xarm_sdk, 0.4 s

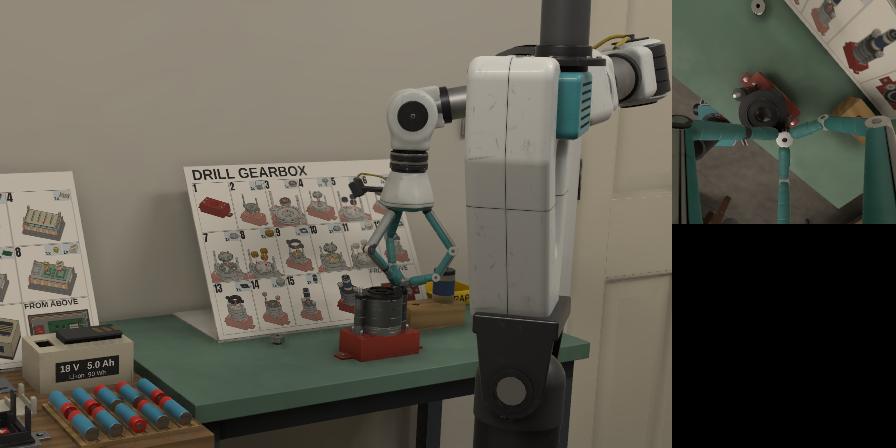R 251 -442 85, 0 0 -100, -45 -89 0, 18, tips 0 -15 167, 14 8 166, -13 8 166. Base. Camera -153 1188 500, 30 -94 -18, -95 -31 4
arm.set_servo_cartesian([251.5, -442.0, 85.5, -179.8, 0.1, -26.9])
arm.set_gripper_position(89)
arm.move_thumb(0.0, -14.7, 166.6)
arm.move_index(14.5, 7.5, 166.2)
arm.move_middle(-13.3, 8.2, 166.2)
base.move(0.0, 0.0, 0.0)

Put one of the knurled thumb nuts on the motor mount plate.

arm.set_servo_cartesian([251.6, -442.8, 85.2, -179.9, 0.2, -82.4])
arm.set_gripper_position(17)
arm.move_thumb(0.0, -9.7, 163.6)
arm.move_index(6.6, 4.4, 162.4)
arm.move_middle(-6.7, 4.1, 162.5)
